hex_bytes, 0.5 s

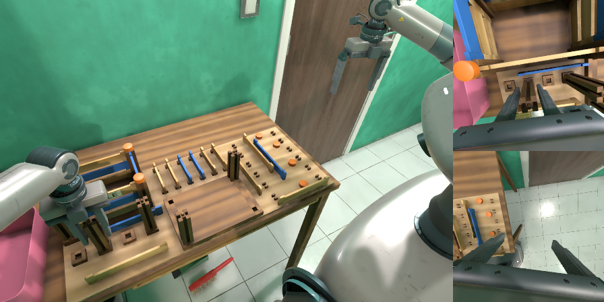R 437 449 806, 0 100 0, 98 0 19, 128. L -335 629 352, 0 100 -1, 89 0 45, 46. Camera 713, 1 68 73, 100 -1 0

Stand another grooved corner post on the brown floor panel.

8038048028008008000007FD8017FE800800801FFF
